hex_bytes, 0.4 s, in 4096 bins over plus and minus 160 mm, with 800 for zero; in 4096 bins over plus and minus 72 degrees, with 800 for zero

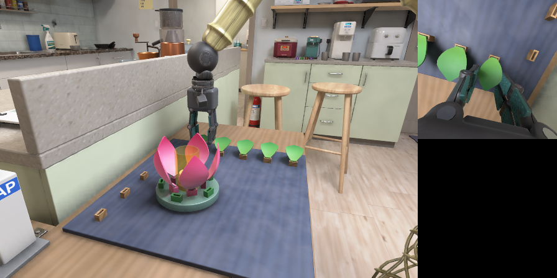R -17 282 746, 0 100 0, -95 0 30, 42. Base. Camera 331, 0 37 93, 100 -1 0

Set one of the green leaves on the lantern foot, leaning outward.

8EA8166A38038027BAA42800800800
